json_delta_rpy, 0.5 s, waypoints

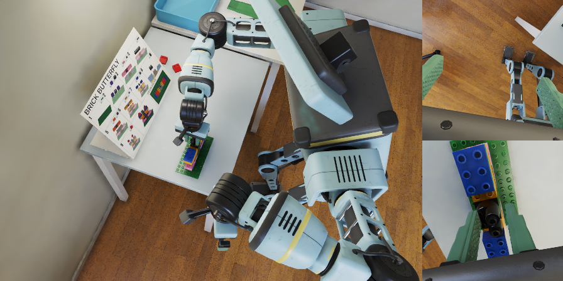R 455 -18 881, -1 0 -100, 94 -35 -1, 30. L 385 355 1176, 0 0 -100, 0 -100 0, 110. Base. Camera 458 553 2023, -6 -45 -89, -100 2 5

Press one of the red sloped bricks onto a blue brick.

{"right": {"position": {"x": -0.8, "y": -7.2, "z": 24.6}, "rotation": {"roll": 0.1, "pitch": -0.1, "yaw": 0.0}}, "left": {"position": {"x": 0.1, "y": 0.0, "z": 0.0}}}
